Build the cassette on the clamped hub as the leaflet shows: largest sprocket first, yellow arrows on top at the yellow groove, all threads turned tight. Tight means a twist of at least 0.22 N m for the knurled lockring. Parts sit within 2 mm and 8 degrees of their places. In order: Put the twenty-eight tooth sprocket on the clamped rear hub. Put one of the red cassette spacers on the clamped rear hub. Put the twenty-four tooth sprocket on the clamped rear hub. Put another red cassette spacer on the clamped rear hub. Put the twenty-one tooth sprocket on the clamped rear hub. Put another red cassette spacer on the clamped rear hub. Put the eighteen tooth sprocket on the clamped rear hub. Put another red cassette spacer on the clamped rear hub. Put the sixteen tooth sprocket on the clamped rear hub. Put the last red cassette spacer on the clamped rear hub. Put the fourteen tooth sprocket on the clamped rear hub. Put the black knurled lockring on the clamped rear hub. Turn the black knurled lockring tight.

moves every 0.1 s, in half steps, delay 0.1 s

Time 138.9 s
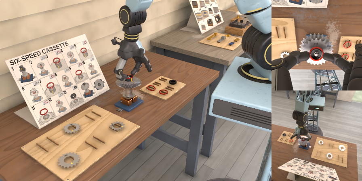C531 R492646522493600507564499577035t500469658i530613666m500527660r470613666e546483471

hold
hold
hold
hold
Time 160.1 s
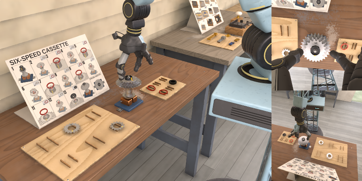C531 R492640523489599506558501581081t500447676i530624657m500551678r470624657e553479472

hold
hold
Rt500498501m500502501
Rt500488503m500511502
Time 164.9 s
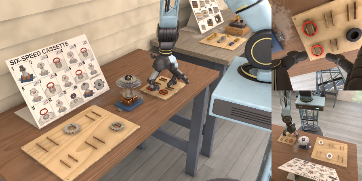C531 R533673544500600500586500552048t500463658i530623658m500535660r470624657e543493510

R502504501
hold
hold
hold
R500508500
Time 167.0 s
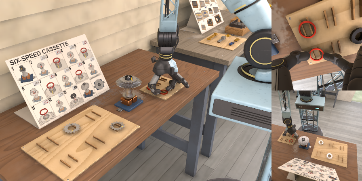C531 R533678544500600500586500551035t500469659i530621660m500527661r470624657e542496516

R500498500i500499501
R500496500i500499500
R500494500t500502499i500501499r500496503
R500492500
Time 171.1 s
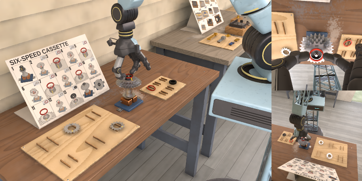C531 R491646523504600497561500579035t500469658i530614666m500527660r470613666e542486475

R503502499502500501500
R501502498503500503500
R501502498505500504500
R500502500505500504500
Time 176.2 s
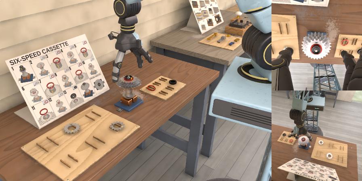C531 R491639523500600500561500579153t500412678i530625657m500589679r470624657e549482473

hold
R498498499502500501500t500498499m500498500
R492492490508502506500t500504499m500495500
R483486479515504511500t500508500m500492500
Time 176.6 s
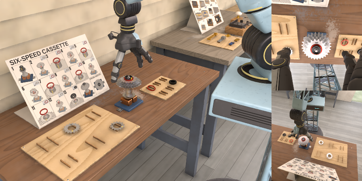C531 R491639523500600501561499579153t500409676i530625657m500589678r470624657e549482473

R471486467518508515500t500510499m500491499
R460490458518512515500t500510499m500490499
R455496453516512514500t500509500m500490500
R454498451516512514500t500507500m500490500
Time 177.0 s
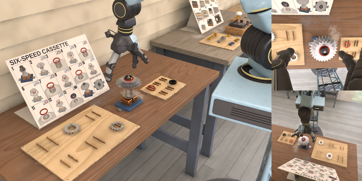C531 R482636514489598515567496574130t500422676i530625657m500575678r470624657e552480460

R455502453514512513500t500506500m500489500
R453504454512512512500t500506499m500489500
R455510455510512511500t500507499m500489500
R455512455510512511500t500508499m500489500
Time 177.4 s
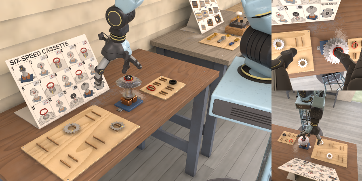C531 R474637506483596524573496568112t500428676i530625657m500563678r470624657e550483449

R456518456508512510500t500508500m500489500
R455522455505512509500t500508500m500489500
R457526460501512507500t500509500m500495500
R458530461499510506500t500509500m500495500
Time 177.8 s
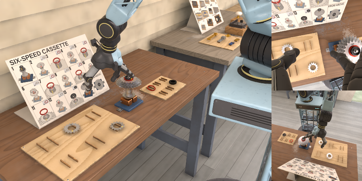C531 R463641496479593530580498560088t500438676i530625657m500550678r470624657e544492432

R460534462498510505500t500510500m500496500
R460536462496512505500t500509500m500496500
R463538465495512502500t500509500
R463540465491510500500t500506500i500498502m500489499r500498501
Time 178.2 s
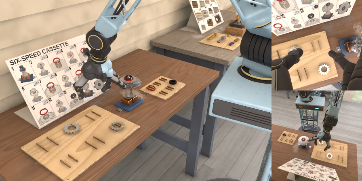C531 R456648489479593530584501554076t500447676i530625657m500546678r470624657e539498427

R462540467489510499500t500501500i500499500m500499500r500500499
R461538469488512497500t500502500r500501499
R462538467485512495500i500501499
R462538467483512494500i500503497
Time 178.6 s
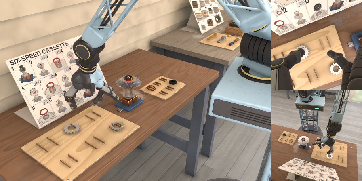C531 R448656482483595525589503546069t500451676i530620661m500544678r470624657e531506425

R463540470484512493500i500503497
R464540468482512492500i500505496
R465534471480510491500
R469528477480510491500i500505496
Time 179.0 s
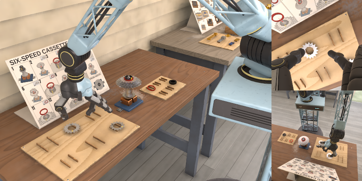C531 R440666474492599513593503537069t500452676i530622660m500544678r470625657e520516429

R477522483479510488500
R482516485481506489500
R490508498487504494500
hold
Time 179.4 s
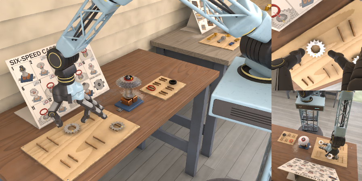C531 R436670471500600501595500531069t500452676i530625657m500544678r470625657e514520436

R500498500498500499500
hold
hold
R500508500
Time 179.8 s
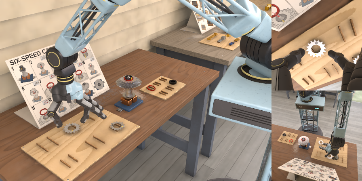C531 R436670471500600500595500531069t500452676i530625657m500544678r470625657e513521436

R499516502
R499522502
R499518502
R500510500
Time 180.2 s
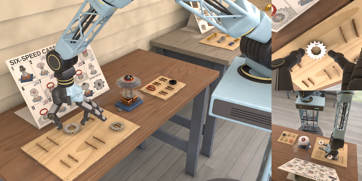C531 R436673471500600500595500531069t500452676i530625657m500544678r470625657e512522437

R500504500
hold
Rt500503500m500497500
Rt500505500m500495500
Rt500505500
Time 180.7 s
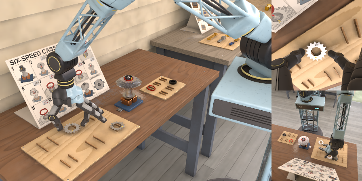C531 R436674471500600500595500531065t500454676i530625657m500542678r470625657e512523437

Rt500505500m500495500
Rt500505500m500495500
Rt500505500m500495500
Rt500505500m500495500
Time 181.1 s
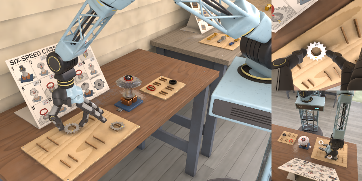C531 R436674471500600500595500531054t500460676i530625657m500537678r470625657e512523437

Rt500501500m500499500
Rt500505499i500498502m500493499r500497502
Rt500507499i500494505m500490498r500494506
Rt500508499i500493506m500489498r500493506
R500500500t500508499i500493506m500489498r500492506
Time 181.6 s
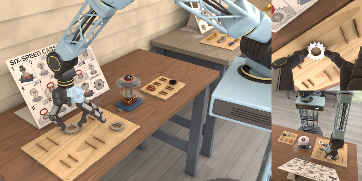C531 R436674471500600500595500531041t500465675i530620661m500530677r470621660e512523437

Rt500506499i500492506m500491498r500492506
R500498500t500506498i500492506m500490497r500497503
Rt500507498i500493505m500489497r500499500
R500496500i500492505r500499500
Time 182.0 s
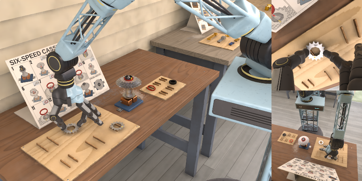C531 R436674471500600500595500531040t500466675i530612667m500529677r470610669e512523437

Rr500496503
R500496500i500495503r500492505
R500494500i500494503r500494504
R500492500r500499500
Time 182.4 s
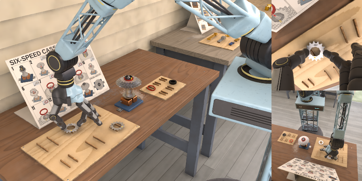C531 R436673471500600500595500531040t500466675i530605672m500529677r470604672e512523437

R502488501i500495502r500499500
R502484501i500495502
R500484500i500495502r500496502
hold
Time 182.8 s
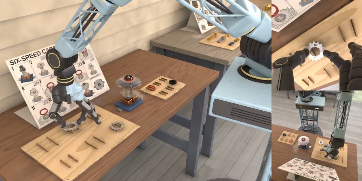C531 R436670471500600500595500531040t500466675i530597675m500529677r470602673e513521437

Ri500497501r500496502
hold
hold
R507484508r500498501
R517466516
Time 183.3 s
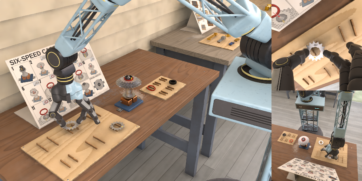C531 R436670471500600500595500531040t500466675i530594676m500529677r470598675e514520437

R531450529500494500500
R542444539500490500500
R550438549500484500500
R557436557500478500500
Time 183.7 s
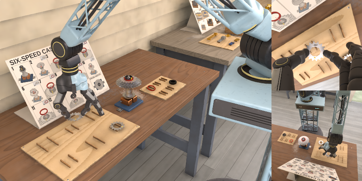C531 R441661476500600500594500535040t500466675i530594676m500529677r470597676e519512440

R561438559500476500500
R561440559499476497500
R563440560501476498500
R562442561501476498500
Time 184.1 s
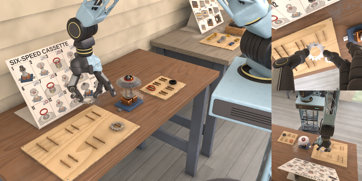C531 R455646490499600500586501551040t500466675i530594676m500529677r470597676e532496451

R566448563501476498500
R567456566501476498500
R570466569501476498500
R573476571500476500500
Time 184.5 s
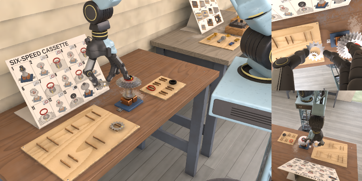C531 R469636503499600500575500566040t500466675i530594676m500529677r470597676e543486460

R575494572498476499500
R573508571501478498500
R560518561501482498500
R549520547501486498500
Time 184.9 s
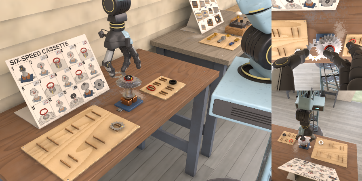C531 R482635516499600500565501576040t500466675i530594676m500529677r470597676e548482468

R535520534
R523516522
R510510511
R503504503500500500500
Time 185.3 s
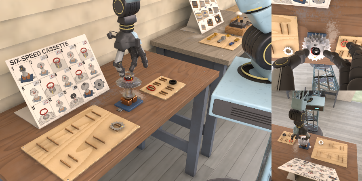C531 R491639524500600500560500580040t500466675i530594676m500529677r470597676e548482474

hold
hold
R500502500
R503506499497502501500
R503506499
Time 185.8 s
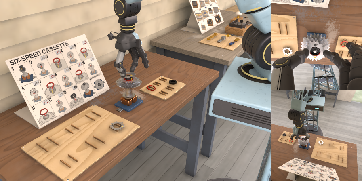C531 R491640524500600500560500580040t500466675i530594676m500529677r470597676e548482474

R503506499499500502500
R502504496
R503504497
hold
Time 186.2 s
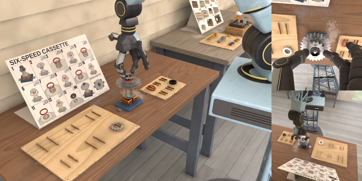C531 R491641524499600499560501580040t500466675i530594676m500529677r470597676e547482475

R503502499
R501502498
R503502499501500503500
R503502499502500505500
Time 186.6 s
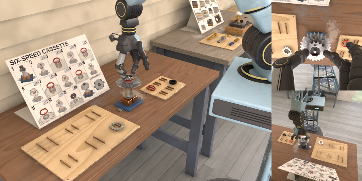C531 R492642524499600499560502580040t500466675i530594676m500529677r470597676e547482475

R503502497506500507500
R503502499506500507500
R501502498506500507500
hold
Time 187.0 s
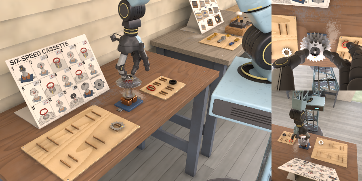C531 R492642523494600502560502580040t500466675i530594676m500529677r470597676e550481475

R500500500
hold
hold
R500502500
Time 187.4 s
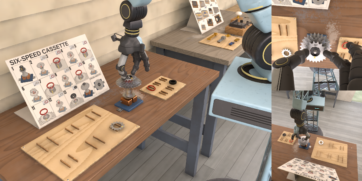C531 R492642523493600503560502580040t500466675i530594676m500529677r470597676e550481475

R500504500
hold
R500502500
hold
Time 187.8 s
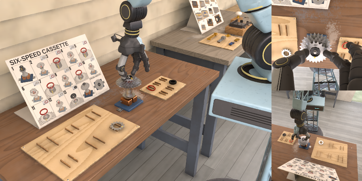C531 R492643523493600503560502580040t500466675i530594676m500529677r470597676e550481475

hold
Ri500501500r500499500
Rt500502499i500508496m500496498r500506496
Rt500492500i500517491m500508500r500517490
R500500500t500486501i500522487m500516501r500521487
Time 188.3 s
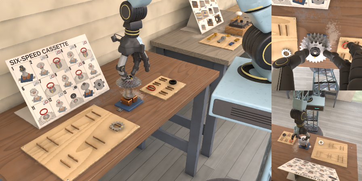C531 R492643523493600503560502580040t500466675i530599674m500529677r470600674e550481475

Rt500485501i500517489m500518502r500519487
Rt500488501i500514490m500512501r500514489
Rt500495500i500509493m500505500
Rt500499500i500506495
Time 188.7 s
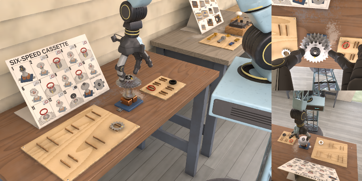C531 R492643523493600503560502580073t500451676i530623659m500546678r470624658e550481475

Rr500501499
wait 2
Ri500502498
R500498500
R500494500
R500490500
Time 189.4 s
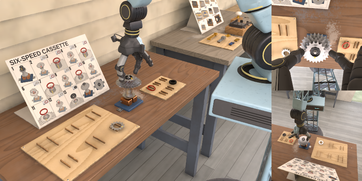C531 R492643523493600503560502580073t500451676i530623659m500547678r470624657e550481475

R502482501
R502474501
R500480500
hold
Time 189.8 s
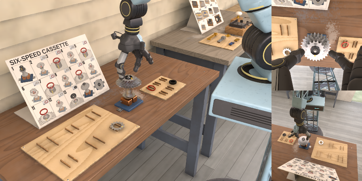C531 R492639523493600503560502580073t500451676i530623659m500547678r470624657e553479474

hold
hold
hold
Rt500494502m500506502
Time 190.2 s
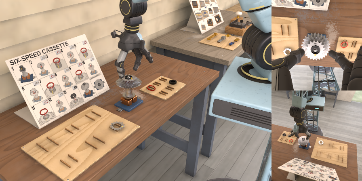C531 R492638523493600503560502580073t500451676i530623659m500547678r470624657e553479474

Rt500479504m500520503
Rt500466502m500533502
Rt500464498m500531499
Rt500477497m500524496
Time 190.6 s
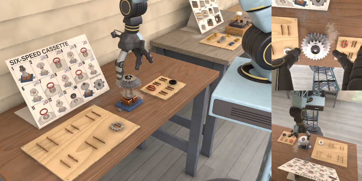C531 R492638523493600503560502580123t500426680i530623659m500573682r470624657e553479473

Rm500513497
Rt500493497
Rt500496499
R502498501499500502500t500499499i500502498m500498500
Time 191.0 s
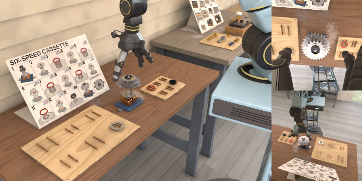C531 R492638523493600503560502580153t500410677i530623659m500590678r470624657e553479473

R506494507498500508500t500504500m500494500
R513490515496500514500t500508500m500491500
R522490523497498516500t500510500m500490500
R529492529497498516500t500510499m500490499
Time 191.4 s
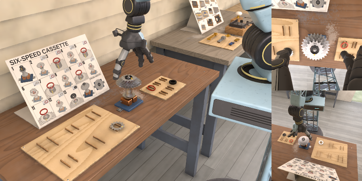C531 R494637525487599501559507580145t500414677i530622659m500582678r470624657e559477479

R530494531495498515500t500509499m500490499
R529496533495500515500t500507500m500490500e534490540
R529500533495500515500t500506500m500490500e531492538
R528500530498498514500t500507500m500489500
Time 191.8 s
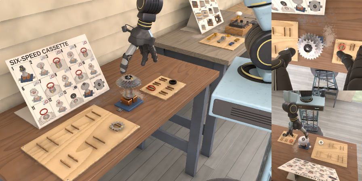C531 R499636531477597499558514580124t500424676i530622659m500571678r470624657e565475485

R532500532496498514500t500507499m500489500
R531498534497498512500t500508499m500489500
R529500533497498512500t500508499m500489500
R528500530498498510500t500508500m500489500
